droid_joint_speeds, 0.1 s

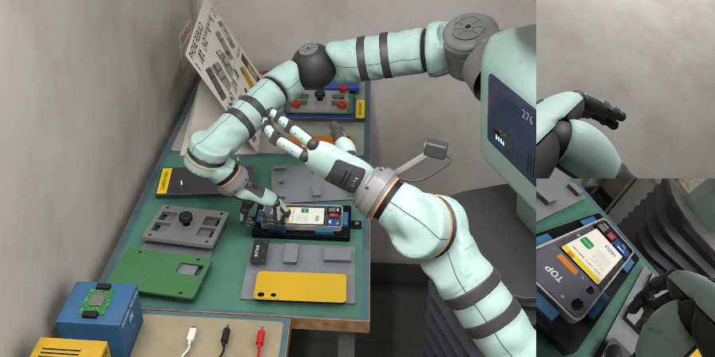R joints 75 46 -80 65 157 -119 -91, 475 -226 38, -1 0 -100, -95 32 1, 23, tips 13 15 91, 13 64 92, 5 37 63. L joints 36 43 -4 126 59 -28 97, 483 127 452, 16 -97 17, -89 -22 -39, 81, tips 13 10 103, 18 -89 104, 3 -89 105. Torso joints 256. Base. Camera 684 901 872, -16 -83 -53, -98 22 -4

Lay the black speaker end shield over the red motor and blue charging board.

[0.07, -0.39, 0.00, -0.48, 0.03, -0.09, -0.01, 0.71, 0.000, 0.000, 0.000, 0.000, 0.000, 0.000, 0.000, 0.000, 0.000, 0.00, 0.00, 0.00, 0.00, 0.00, -0.01, 0.00, 0.00, 0.000, 0.000, 0.000, 0.000, 0.000, 0.000, 0.000, 0.000, 0.000, 0.000, 0.000, 0.000, 0.00]
